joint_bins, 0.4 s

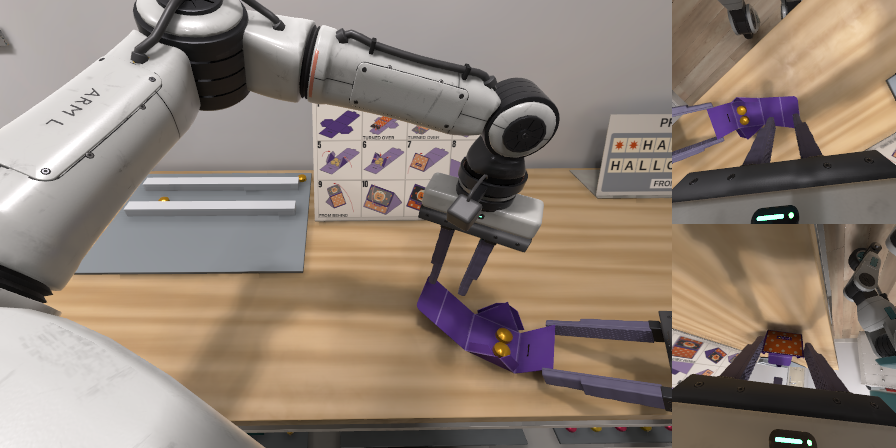R joints 48 48 -54 83 -65 69 105, 491 -129 44, -2 81 -58, -100 -3 0, 75. L joints 106 16 -108 86 106 -77 68, 483 44 110, 0 -1 -100, -3 100 -1, 34. Torso joints 356. Base. Head 31 43. Camera 141 43 500, 63 38 -68, 52 -86 0

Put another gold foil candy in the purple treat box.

128 128 128 128 128 128 128 140 140 184 116 167 111 136 108 67 127 128 128 128 128 128
